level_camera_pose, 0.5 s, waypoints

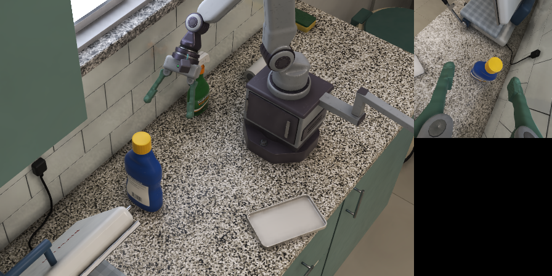R -55 1253 1212, -31 74 -60, -93 -10 36, 100. Camera 1592, 2 75 66, 100 -3 0
R486813553469574440407490536100

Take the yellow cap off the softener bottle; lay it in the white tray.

R473825550467570437412500547100
